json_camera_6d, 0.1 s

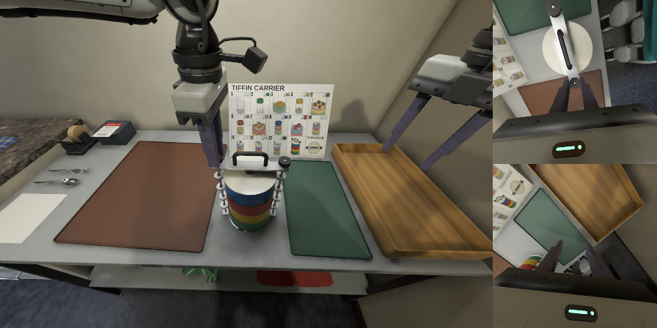R 339 -22 346, 0 71 71, 60 56 -56, 60. L -68 -17 371, 0 71 71, -14 70 -70, 26. Base. Head 0 45. Camera 502, 0 -71 -71
{"right": {"position": [0.339, -0.022, 0.346], "rotation": [0.799, -0.425, 0.426, 0.602, 0.565, -0.565], "gripper": 0.060}, "left": {"position": [-0.068, -0.017, 0.371], "rotation": [0.990, 0.102, -0.100, -0.143, 0.700, -0.700], "gripper": 0.026}, "base": [0.000, 0.000, 0.000], "head": [-0.001, 0.786]}

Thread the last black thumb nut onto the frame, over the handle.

{"right": {"position": [0.339, -0.023, 0.346], "rotation": [0.799, -0.425, 0.426, 0.602, 0.565, -0.565], "gripper": 0.060}, "left": {"position": [-0.069, -0.016, 0.372], "rotation": [0.798, 0.427, -0.425, -0.603, 0.564, -0.565], "gripper": 0.022}, "base": [0.000, 0.000, 0.000], "head": [-0.001, 0.785]}
